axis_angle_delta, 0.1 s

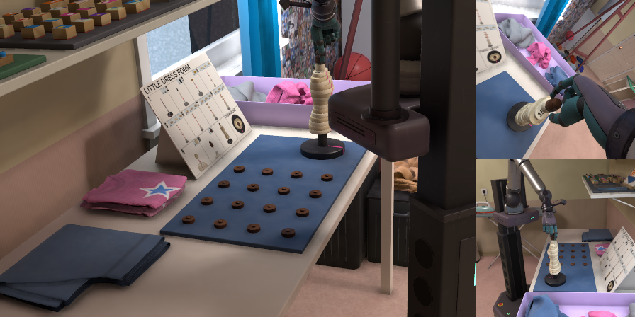R 580 -52 302, 0 0 -100, 86 -50 0, 19, tips 7 22 125, 24 68 126, 7 44 73, -9 41 65, -21 41 59. Base. Camera -1131 863 783, 87 -33 -37, -38 -92 -7

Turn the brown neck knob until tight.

position: 0.0 0.0 0.0; rotation: -0.03 0.98 -0.21 0.1; gripper: 0.7; thumb: -0.9 0.9 -0.1; index: 0.9 -0.8 -0.1; middle: 0.0 0.0 -0.1; little: 0.0 0.0 0.0
